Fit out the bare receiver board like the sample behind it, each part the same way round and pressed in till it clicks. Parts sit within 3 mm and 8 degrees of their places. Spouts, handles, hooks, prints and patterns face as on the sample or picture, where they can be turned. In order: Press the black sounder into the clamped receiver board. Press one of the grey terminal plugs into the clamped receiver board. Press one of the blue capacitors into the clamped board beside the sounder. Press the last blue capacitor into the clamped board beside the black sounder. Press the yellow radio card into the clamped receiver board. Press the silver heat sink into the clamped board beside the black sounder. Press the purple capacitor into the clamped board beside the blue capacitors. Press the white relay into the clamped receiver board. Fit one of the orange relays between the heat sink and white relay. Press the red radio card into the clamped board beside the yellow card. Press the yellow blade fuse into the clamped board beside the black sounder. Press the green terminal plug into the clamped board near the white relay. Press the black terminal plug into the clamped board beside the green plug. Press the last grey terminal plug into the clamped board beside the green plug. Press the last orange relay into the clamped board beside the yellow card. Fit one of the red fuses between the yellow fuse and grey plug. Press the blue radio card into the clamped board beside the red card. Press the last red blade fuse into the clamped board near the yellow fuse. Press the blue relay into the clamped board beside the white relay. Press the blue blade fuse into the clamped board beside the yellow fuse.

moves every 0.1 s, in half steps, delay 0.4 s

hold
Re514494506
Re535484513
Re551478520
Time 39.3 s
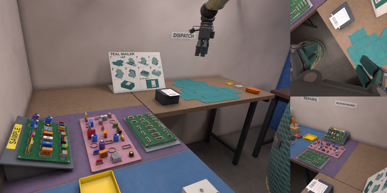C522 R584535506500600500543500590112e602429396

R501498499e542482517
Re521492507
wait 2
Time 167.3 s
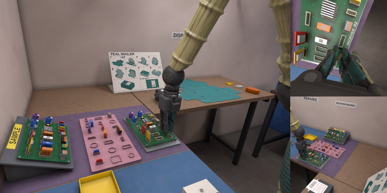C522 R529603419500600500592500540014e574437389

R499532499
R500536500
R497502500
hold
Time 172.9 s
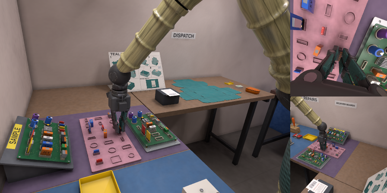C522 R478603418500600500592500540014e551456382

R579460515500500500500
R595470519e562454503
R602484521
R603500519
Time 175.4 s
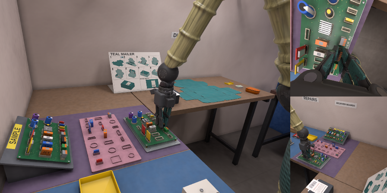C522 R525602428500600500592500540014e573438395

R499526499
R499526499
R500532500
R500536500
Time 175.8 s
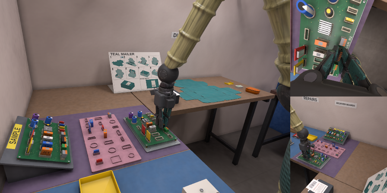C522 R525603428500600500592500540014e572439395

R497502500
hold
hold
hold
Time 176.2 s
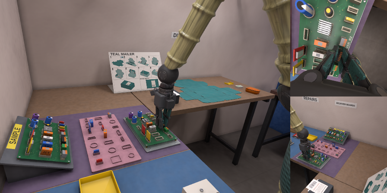C522 R526603428500600500592500540014e571439396

hold
hold
R500500500500500500500
hold
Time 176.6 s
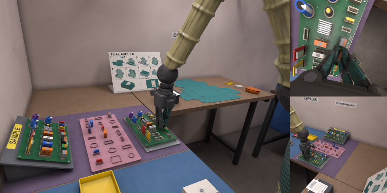C522 R525603428500600500592500540014e572439395

hold
hold
R500500500500500500512
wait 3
R499496499
R500486497
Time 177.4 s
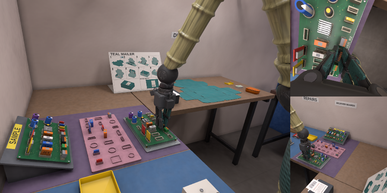C522 R525603428500600500592500540020e572439395

R497476500
R489470506
R470470512
R445476523
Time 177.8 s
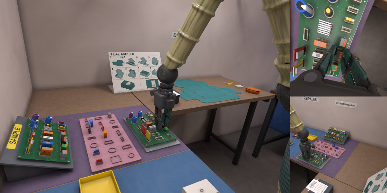C522 R525603428500600500592500540026e573438394

R422482532
R412488536
R409492539
R409494539
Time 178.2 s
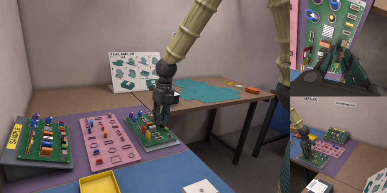C522 R521596430500600500592500540026e573437392

R408498537500502503500
R408500537
R409504539
R408508540
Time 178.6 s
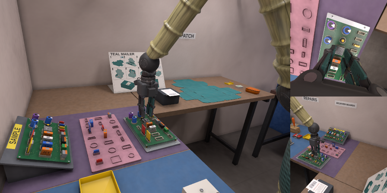C522 R499594439501600500592499540026e564444395

R409512539
R416516534
R428520529
R447520521
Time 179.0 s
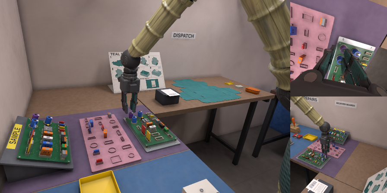C522 R482594446500600500592500539026e553454400

R467518512
R486510506
hold
hold
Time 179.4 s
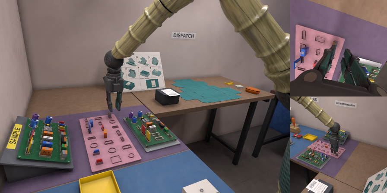C522 R464598453501600500592500539026e543464405

hold
hold
R499510499
R497520497
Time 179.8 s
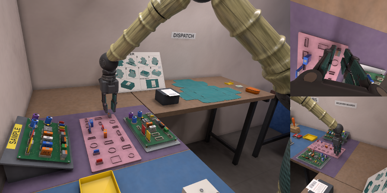C522 R462600455500600500592500539026e542466406

R499524499
R500522500
R501516499
R501512499
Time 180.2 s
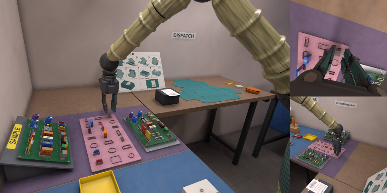C522 R461602455500600500592500539026e541467406

hold
hold
hold
hold
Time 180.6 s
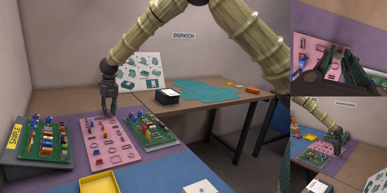C522 R461606454500600500592500539026e540469407

R500500500500500500474
hold
hold
hold
R500498497
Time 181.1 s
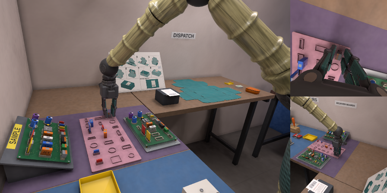C522 R461607454500600500592500539026e540469407

R500492497
R500484500
R500480500
R501480499500498500500
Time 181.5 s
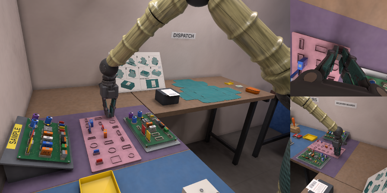C522 R461607455500600500592500539014e540469407

R507480496501492499500
R514478492501484499500
R521478485500474500500
R528480483500466500500
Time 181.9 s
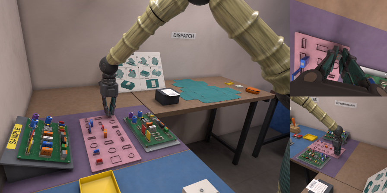C522 R461603454500600500592500539014e541467407

R530480482500464500500
R531480481500462500500
R531480481500462500500
R531482481499462499500
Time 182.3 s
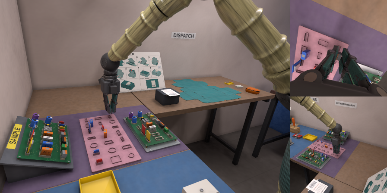C522 R465599452500600500585500552014e546462407

R531486481499462499500
R530488479500460500500
R530488479501462499500
R531490481501462499500
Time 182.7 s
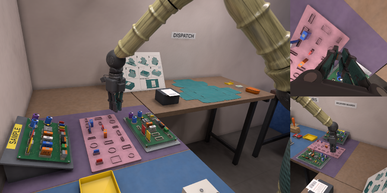C522 R472595448500600500564500577014e553455410

R531496481500462500500
R530496482500462500500
R531496481499462499500
R530496479499462499500
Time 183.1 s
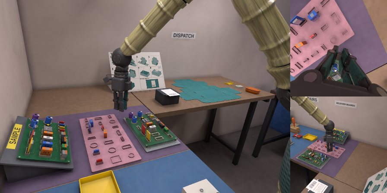C522 R479592443500600501539499592014e560449413

R531500481500462500500
R531500481500462500500
R531498481500462500500
R531500481500462500500
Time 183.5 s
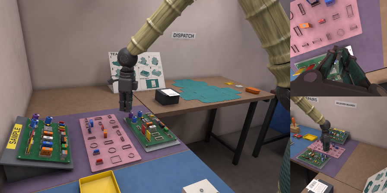C522 R485592440500600500515500599014e566446418

R531500481500462500500
R530500482501462499500
R530500479501462499500
R530500479499462499500
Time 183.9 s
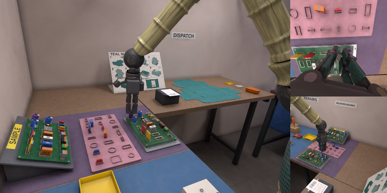C522 R491592436500600500486500599014e571443422

R531500481499462499500
R533500482500462500500
R530500482500462500500
R530500479500462500500
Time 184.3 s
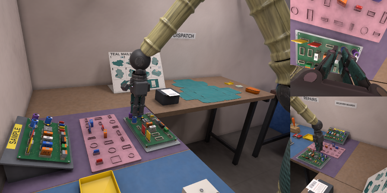C522 R499592431500600500455500589014e576441426

R530500479500462500500
R531500481500462500500
R531500481500462500500
R530500482500462500500
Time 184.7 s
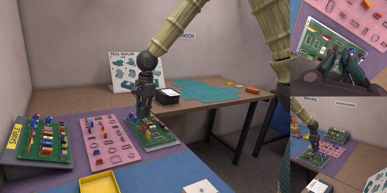C522 R506592427500600500431500572014e581439430

R531500481501460499500
R531500481501462499500
R531502481499462499500
R528502481499462499500
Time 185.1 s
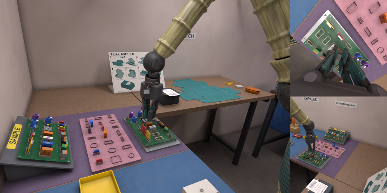C522 R511592423499600500415499552014e585438434

R530502482500462500500
R531502481500462500500
R533504479500462500500
R531506481500462500500
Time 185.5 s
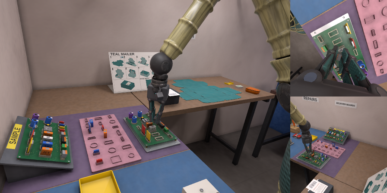C522 R519593418500600500402500522014e589438439

R528508481500462500500
R530510479500462500500
R528514481500464500500
R526518483500468500500
